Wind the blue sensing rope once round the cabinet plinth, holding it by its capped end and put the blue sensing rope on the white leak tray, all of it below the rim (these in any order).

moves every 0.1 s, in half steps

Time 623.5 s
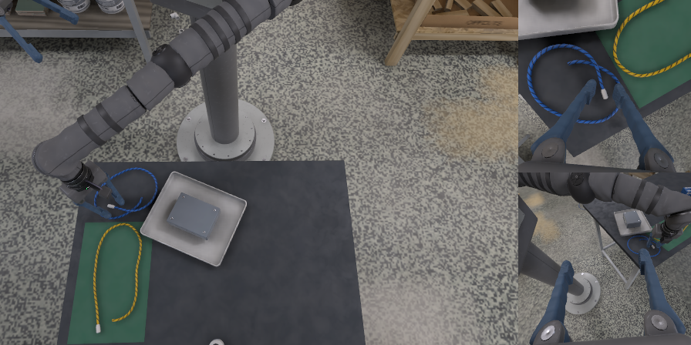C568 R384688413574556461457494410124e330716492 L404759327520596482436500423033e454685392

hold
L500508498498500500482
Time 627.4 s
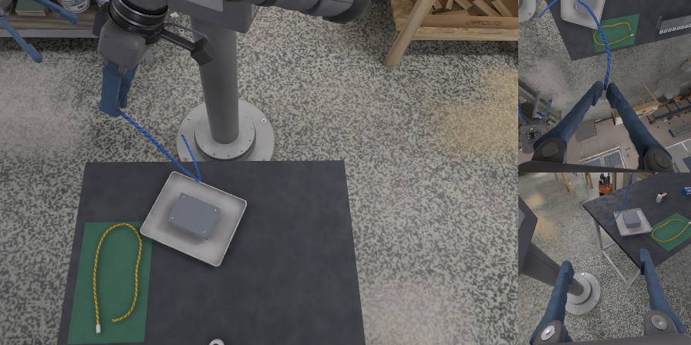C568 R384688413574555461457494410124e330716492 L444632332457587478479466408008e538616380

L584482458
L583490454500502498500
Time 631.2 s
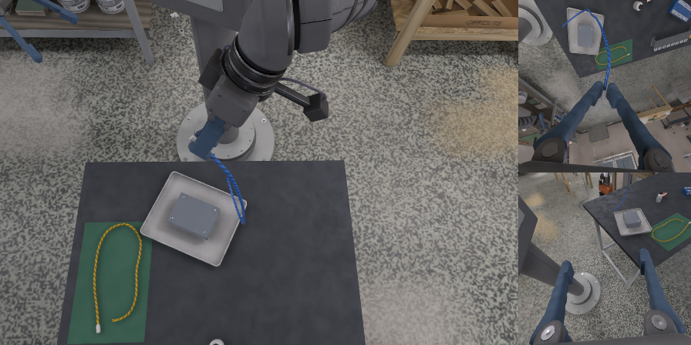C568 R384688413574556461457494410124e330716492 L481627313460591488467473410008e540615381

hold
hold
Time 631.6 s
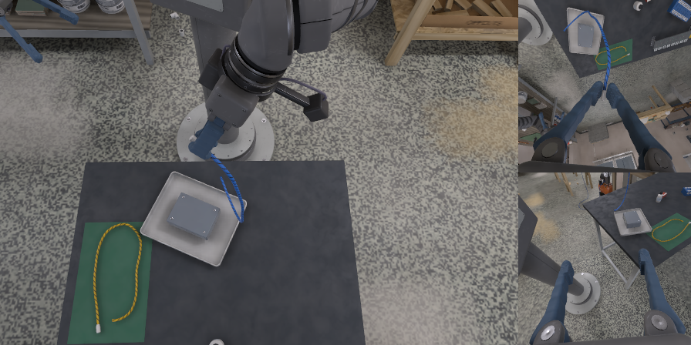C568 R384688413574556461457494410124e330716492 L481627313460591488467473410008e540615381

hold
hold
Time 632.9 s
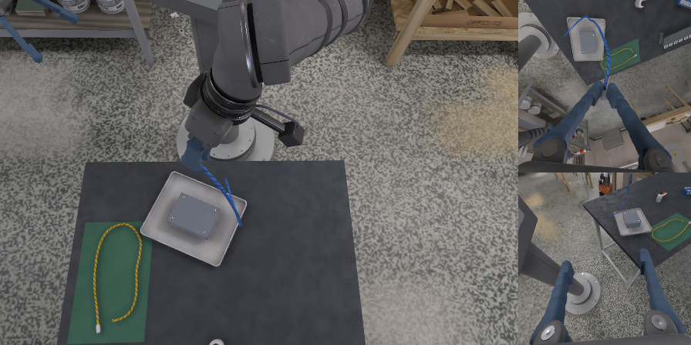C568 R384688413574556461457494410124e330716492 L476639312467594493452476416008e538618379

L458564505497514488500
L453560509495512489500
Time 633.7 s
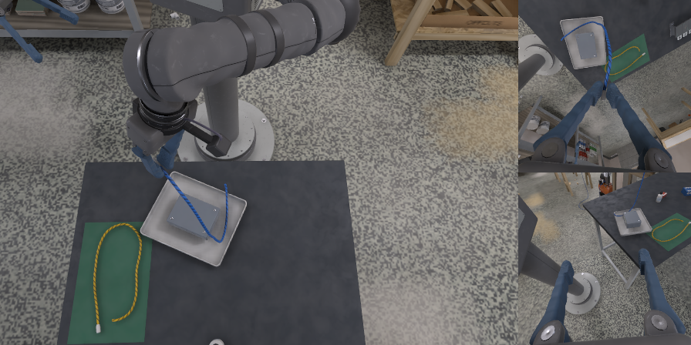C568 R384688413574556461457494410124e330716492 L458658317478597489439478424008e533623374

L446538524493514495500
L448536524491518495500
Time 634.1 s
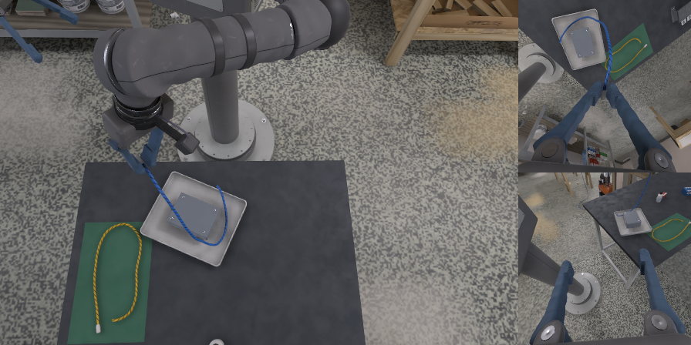C568 R384688413574556461457494410124e330716492 L448664321480597486430476432008e529625373

L455536525492530497500
L459536525492534497500
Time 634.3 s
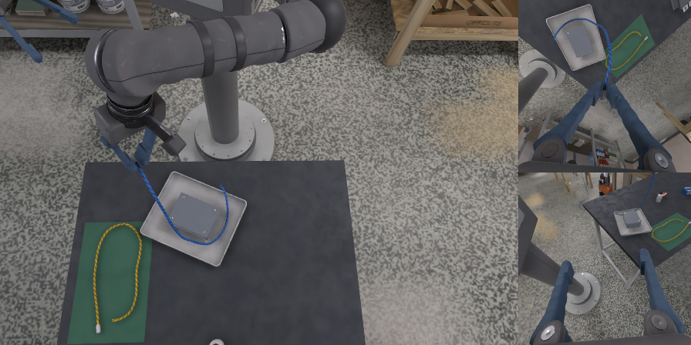C568 R384688413574556461457494410124e330716492 L444668323480597486424476440008e528626372

L463534524492538497500
L468534524492540499500
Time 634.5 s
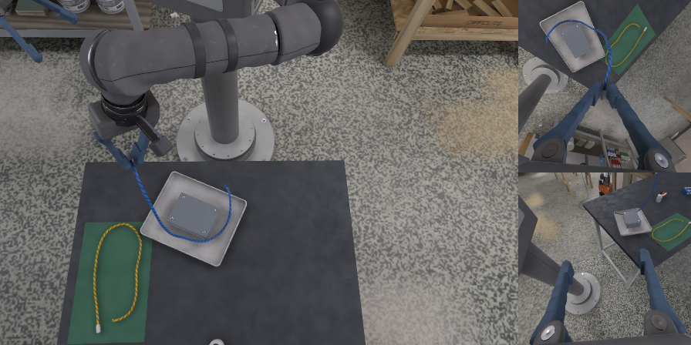C568 R384688413574556461457494410124e330716492 L441670326479597486417475450008e527627371

L472536523492542499500
L476538523492544499500
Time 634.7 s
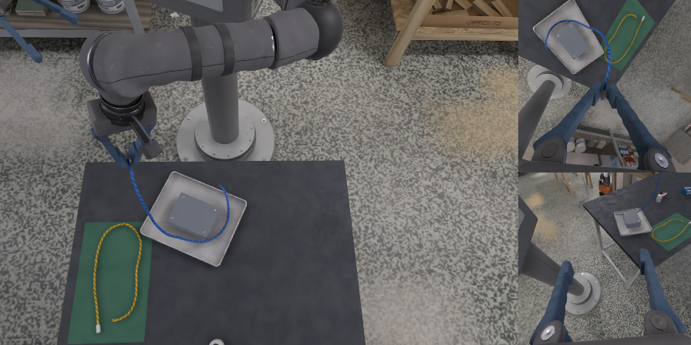C568 R384688413574556461457494410124e330716492 L438674328478597486411474462008e527629370

L481538524492548499500
L487540524492550499500
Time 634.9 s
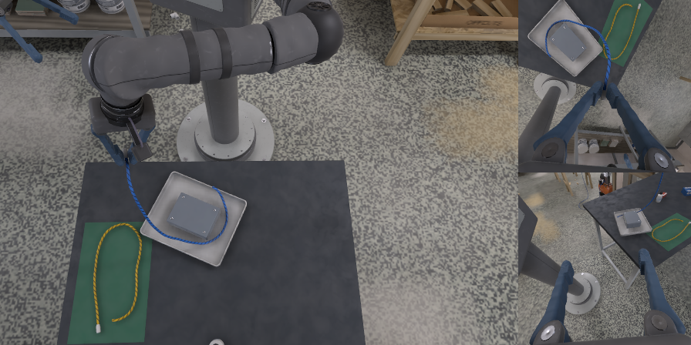C568 R384688413574556461457494410124e330716492 L436677330477596487406474477008e527630370

L493540523490550499500
L501544524490550499500
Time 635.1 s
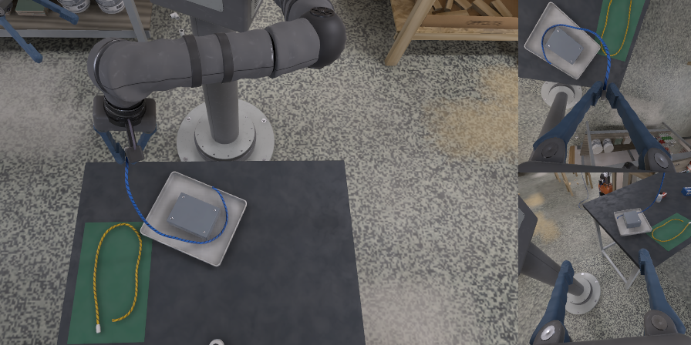C568 R384688413574556461457494410124e330716492 L436681332475596487404474493008e529632369

L507546523490550499500
L513546523490550499500
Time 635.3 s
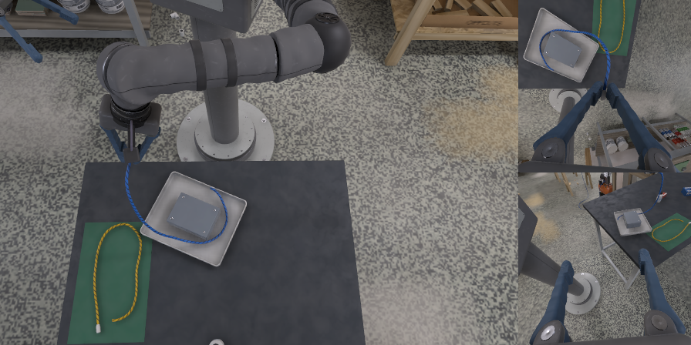C568 R384688413574555461457494410124e330716492 L437685334473596488404474509008e532635368

L517548522490550497500
L525550521490550497500
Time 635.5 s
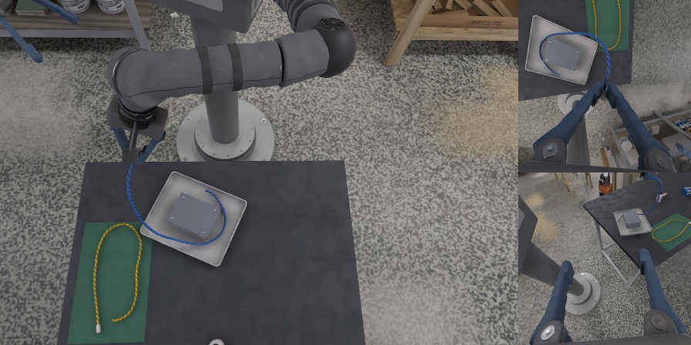C568 R384688413574555461457494410124e330716492 L438690336473596489406476525008e535637367

L531550521490550497500
L534552520490550497500
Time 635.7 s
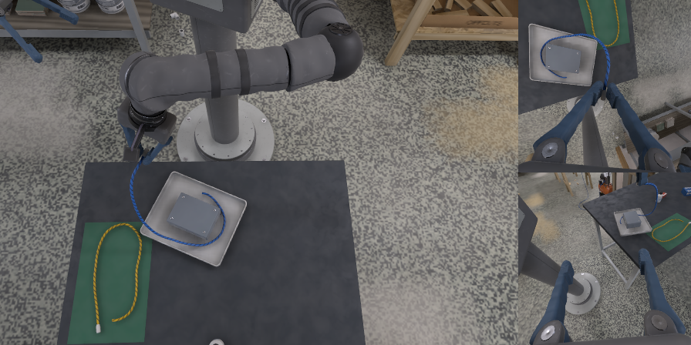C568 R384688413574555461457494410124e330716492 L440693338472595490410477537008e538639367

L538552520490550497500
L542552519490550497500
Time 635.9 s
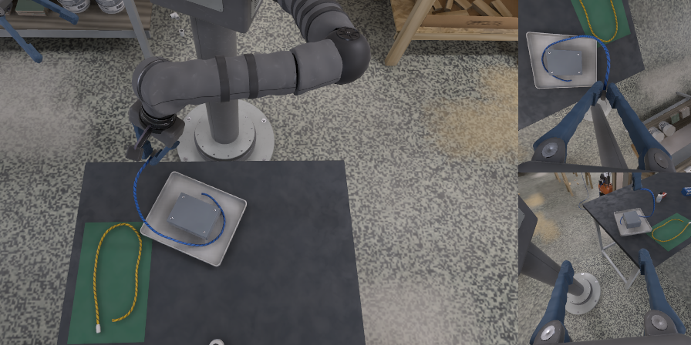C568 R384688413574555461457494410124e330716492 L444699340471595491419480555008e543642367

L546552519488550497500
L546550519488548497500
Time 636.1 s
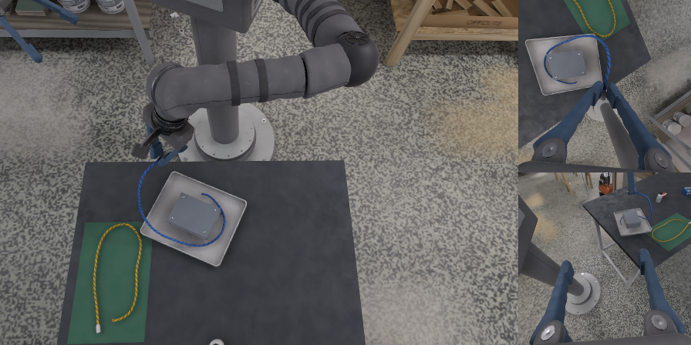C568 R384688413574555461457494410124e330716492 L449704342471595492428484568008e547645367

L548550519488548497500
L552548516488548497500
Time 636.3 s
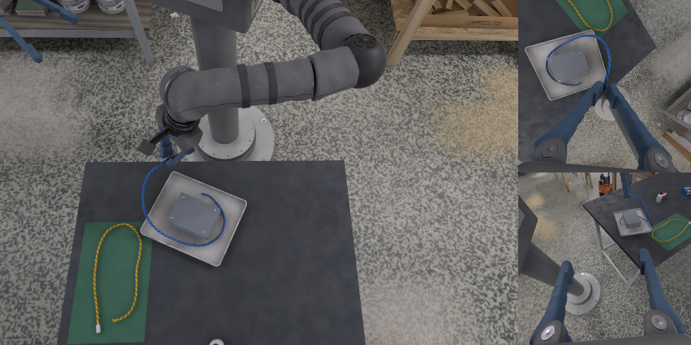C568 R384688413574555461457494410124e330716492 L453708343470595493439487578008e552647368

L554548516488548497500
L554544514488548497500e552516518
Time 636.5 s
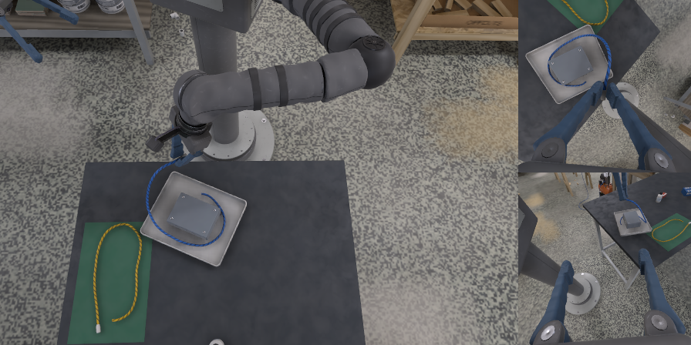C568 R384688413574555461457494410124e330716492 L458712345470595493451491587008e557650369

L552544514487548495500
L551544510485550496500
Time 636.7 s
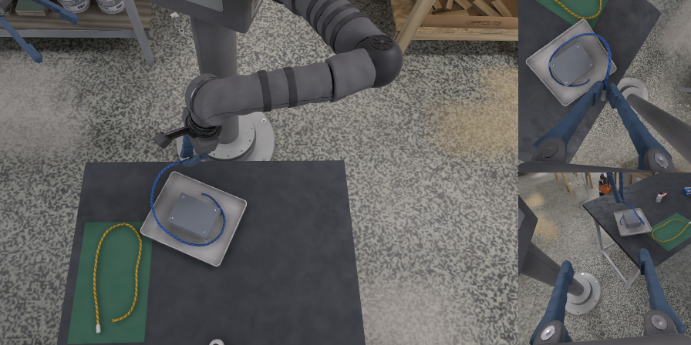C568 R384688413574555461457494410124e330716492 L463716346470595494465495594008e562651371

L553544508485550496500
L553548502485550496500
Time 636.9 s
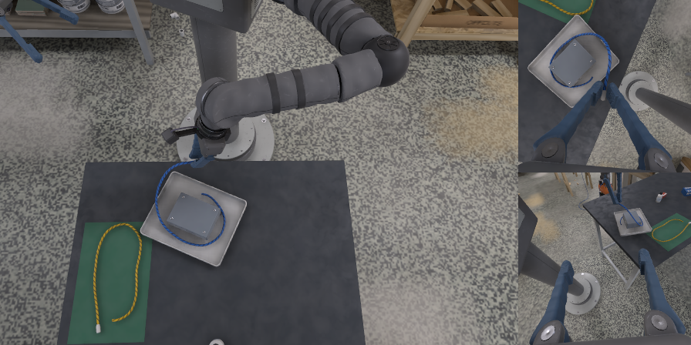C568 R384688413574555461457494410124e330716492 L466719347470595494477499597008e566653373

L552550496485552496500
L549556486483552494500
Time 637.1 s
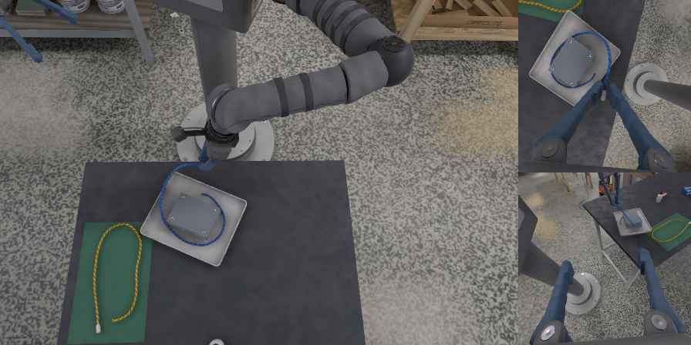C568 R384688413574555461457494410124e330716492 L472725346471595494497505600008e570655374

L546560479483554494500
L541564471483554494500
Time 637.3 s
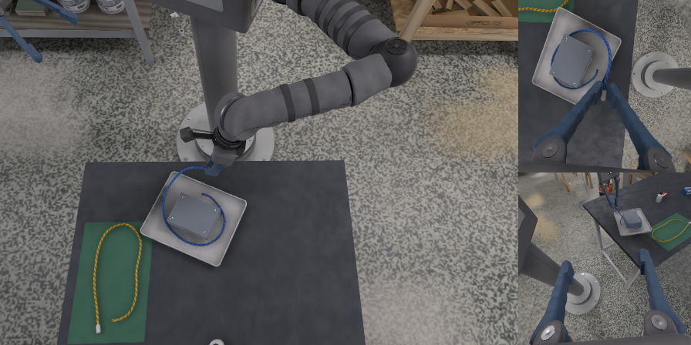C568 R384688413574555461457494410124e330716492 L476731344472596494514511598008e572657375

L536566466483552496500
L534566460483550496500
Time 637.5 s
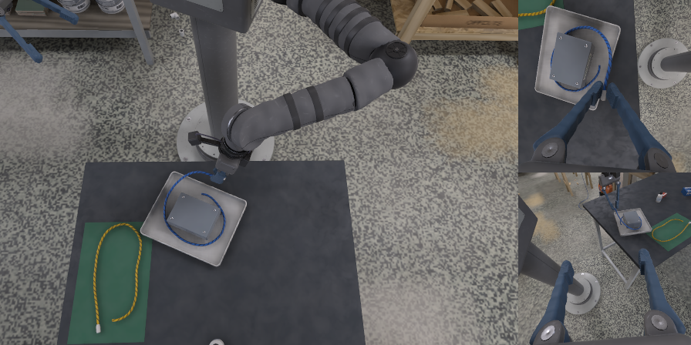C568 R384688413574556461457494410124e330716492 L479737341472596494530515594008e574660376

L529566456483548496500
L525564453483544496500
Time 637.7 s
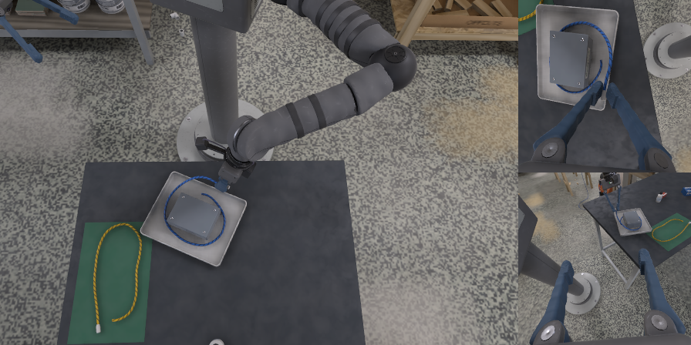C568 R384688413574556461457494410124e330716492 L482743337472596493544519588008e574662376

L521562453486542498500
L517556458486536500500e493516495
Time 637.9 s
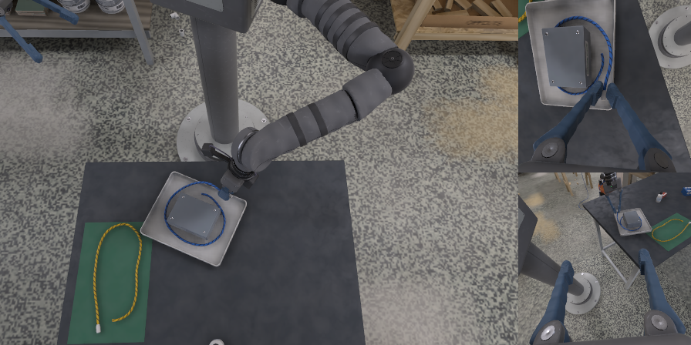C568 R384688413574556461457494410124e330716492 L484748333472596493555522580008e574664375

L516552460488532499500
L510544467490526499500
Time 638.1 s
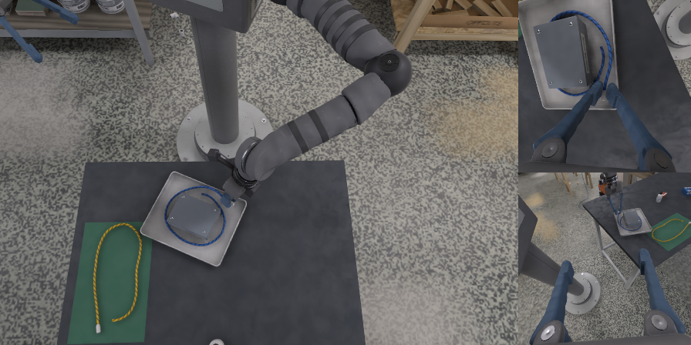C568 R384688413574556461457494410124e330716492 L485753329471595492563525574008e573665375

L509534471492520499500
L504520483
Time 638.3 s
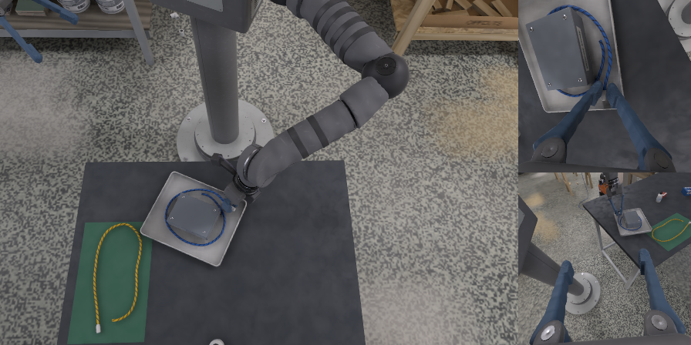C568 R384688413574556461457494410124e330716492 L486756327471595492567526569008e572667374

L503508492498506500500
hold
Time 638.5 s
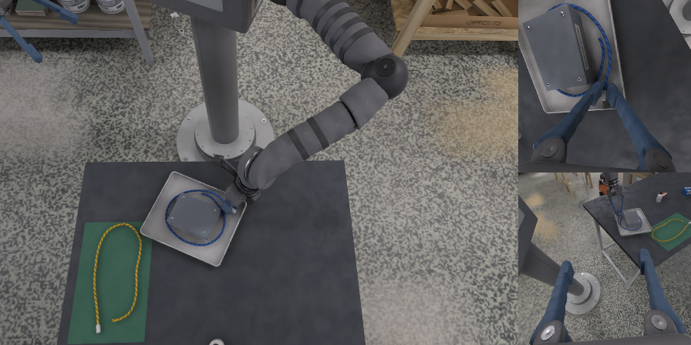C568 R384688413574556461457494410124e330716492 L486757326471595492568526568008e572667374

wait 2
L500500500500500500505
L500498500
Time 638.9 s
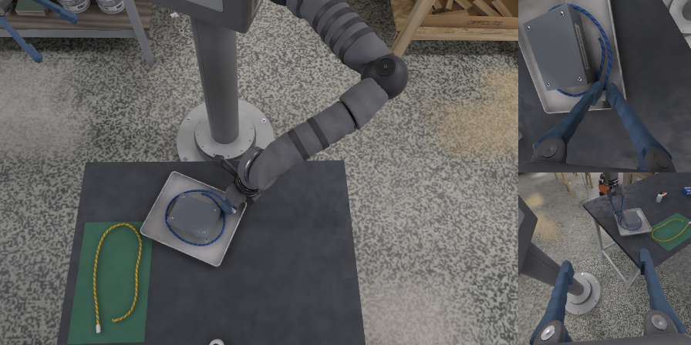C568 R384688413574556461457494410124e330716492 L486756326471595492568526568008e572667374

L502488502
L506476501
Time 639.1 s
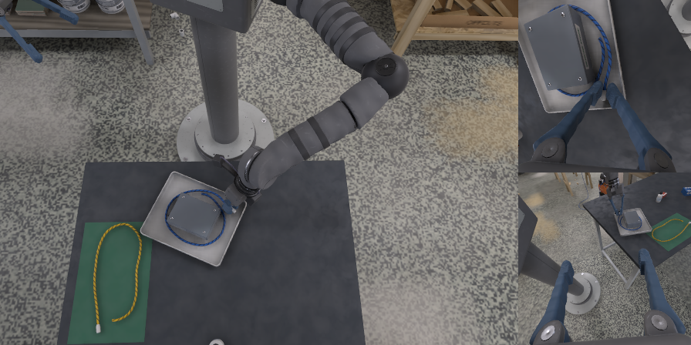C568 R384688413574556461457494410124e330716492 L486755327471595492568526568012e572667374

L514456502
L519436504
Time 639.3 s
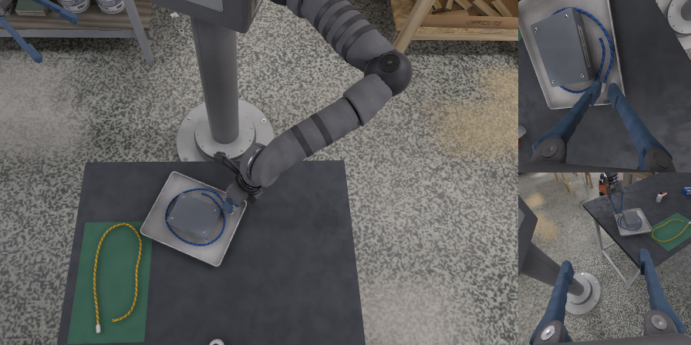C568 R384688413574556461457494410124e330716492 L488751327471595492568527568013e573666375

L517414506496500496500
L511400509491498491500
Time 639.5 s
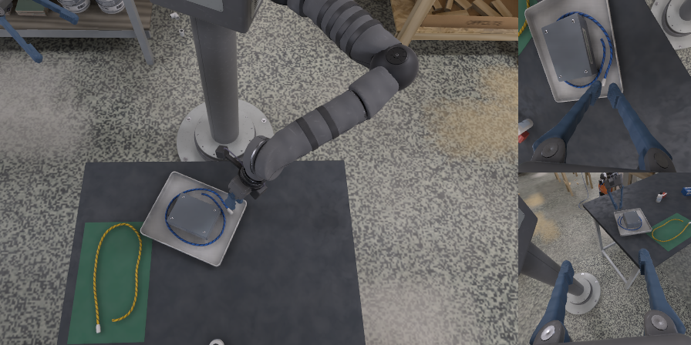C568 R384688413574556461457494410124e330716492 L489743327472595490568527568013e576663377

L510392515482496486500
L511390523476496481500
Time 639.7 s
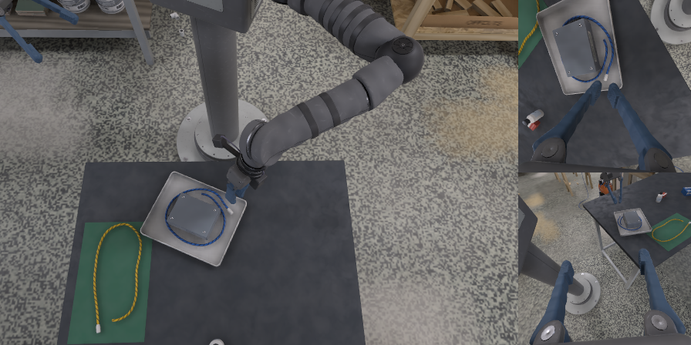C568 R384688413574555461457494410124e330716492 L490733329476596484569528567013e577659379

L514396533476496481500e508440519
L514406535480496482500
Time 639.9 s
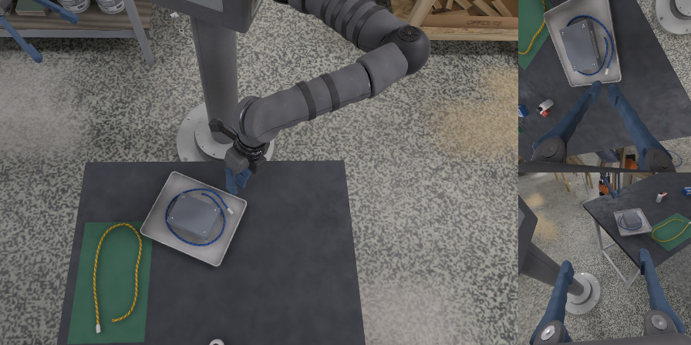C568 R384688413574555461457494410124e330716492 L491724332482595476570529566013e579654381

L511426529487496487500
L508446521493498493500
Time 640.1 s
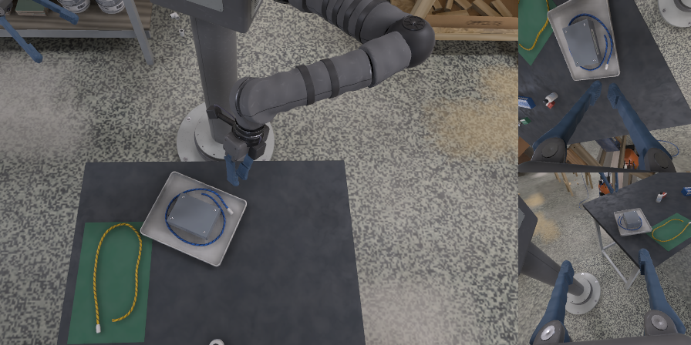C568 R384688413574555461457494410124e330716492 L492717335486595472570530565013e579650382

L503470512
L503486506
